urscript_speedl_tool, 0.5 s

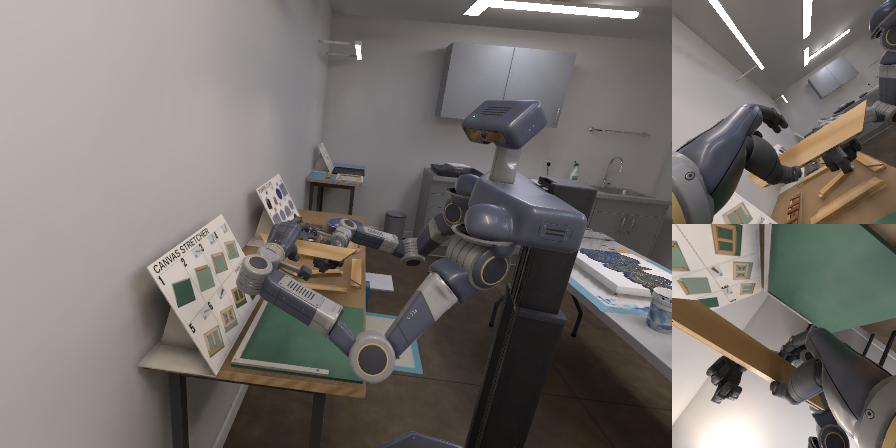R -7 402 971, -24 -50 -83, -13 87 -48, 34, tips 15 21 124, 23 70 125, 6 70 125, -10 43 56, -22 42 51. L -66 362 927, 24 50 83, -14 87 -48, 66, tips 15 -7 124, 24 -87 125, 6 -88 125, -10 -40 66, -22 -39 60. Base. Camera 626, 3 31 95, 100 -9 0

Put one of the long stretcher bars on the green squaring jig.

speedl(in_tool([0.001, 0.000, 0.001, 0.00, 0.00, 0.00]), a=5) # right
rq_move(204) # right
set_thumb([0.000, 0.000, 0.000]) # right
set_index([0.000, 0.000, 0.000]) # right
set_middle([0.000, 0.000, 0.000]) # right
set_ring([0.000, 0.000, 0.000]) # right
set_little([0.000, 0.000, 0.000]) # right
speedl(in_tool([-0.001, 0.001, 0.014, 0.01, 0.00, -0.01]), a=5) # left
rq_move(80) # left
set_thumb([0.000, 0.000, 0.000]) # left
set_index([0.000, 0.000, 0.000]) # left
set_middle([0.000, 0.000, 0.000]) # left
set_ring([0.000, 0.000, 0.000]) # left
set_little([0.000, 0.000, 0.000]) # left
set_base([0.000, 0.000, 0.000])
